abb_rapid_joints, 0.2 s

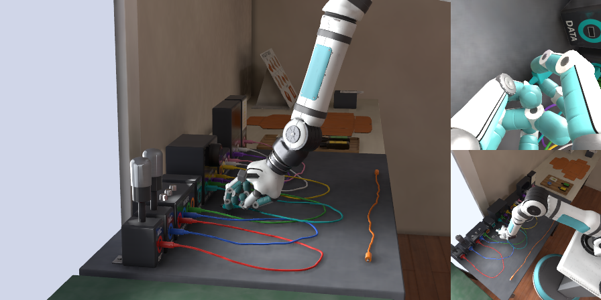R joints -18 66 97 51 -26 51, 684 116 15, 61 -17 -78, -2 -98 19, 24, tips 0 16 123, 23 -8 146, 15 21 147, 14 -13 100, 23 8 78. Torso joints 813. Base. Camera 407 1730 519, 18 -96 -21, -98 -19 0
MoveAbsJ [-18.3,66.2,96.8,51.5,-26.4,50.9], vmax, fine, tool0;
g_MoveTo 24.2;
Set_thumb [0.0,15.6,123.2];
Set_index [22.6,-7.8,145.7];
Set_middle [14.8,20.5,146.6];
Set_ring [14.3,-13.2,100.0];
Set_little [22.8,7.9,77.6];
Set_torso [812.5];
Set_base [0.0,0.0,0.0];

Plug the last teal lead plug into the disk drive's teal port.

MoveAbsJ [-17.4,65.5,97.7,44.9,-26.5,53.9], vmax, fine, tool0;
g_MoveTo 29.5;
Set_thumb [0.0,28.1,100.8];
Set_index [15.7,7.9,139.3];
Set_middle [18.5,3.4,140.3];
Set_ring [12.5,-17.2,93.5];
Set_little [20.3,6.7,93.5];
Set_base [0.1,0.0,0.0];
